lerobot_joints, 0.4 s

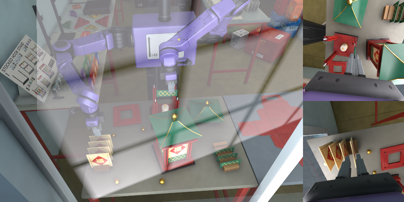R joints 99 67 74 100 -58 -98 -29, 504 -347 148, 0 0 -100, -100 -3 0, 20. L joints 145 10 56 113 -21 -75 4, 363 7 258, 0 8 -100, 100 1 0, 2. Torso joints 774. Base. Camera 1175 -92 971, -72 0 -69, 4 100 -4
{"right_j1.pos": 99.3, "right_j2.pos": 66.8, "right_j3.pos": 73.8, "right_j4.pos": 100.3, "right_j5.pos": -57.5, "right_j6.pos": -98.4, "right_j7.pos": -28.9, "right_grip.pos": 21, "left_j1.pos": 144.9, "left_j2.pos": 9.6, "left_j3.pos": 56.0, "left_j4.pos": 113.2, "left_j5.pos": -20.7, "left_j6.pos": -75.0, "left_j7.pos": 4.3, "left_grip.pos": 2, "t1.pos": 773.8, "forward.pos": 0.0, "left.pos": 0.0, "turn_left.pos": 0.0}

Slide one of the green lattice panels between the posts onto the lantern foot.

{"right_j1.pos": 99.1, "right_j2.pos": 66.7, "right_j3.pos": 73.7, "right_j4.pos": 100.4, "right_j5.pos": -57.9, "right_j6.pos": -98.0, "right_j7.pos": -28.8, "right_grip.pos": 21, "left_j1.pos": 144.3, "left_j2.pos": 9.1, "left_j3.pos": 55.8, "left_j4.pos": 113.6, "left_j5.pos": -21.9, "left_j6.pos": -73.3, "left_j7.pos": 4.3, "left_grip.pos": 0, "t1.pos": 773.9, "forward.pos": 0.2, "left.pos": 0.0, "turn_left.pos": 0.0}
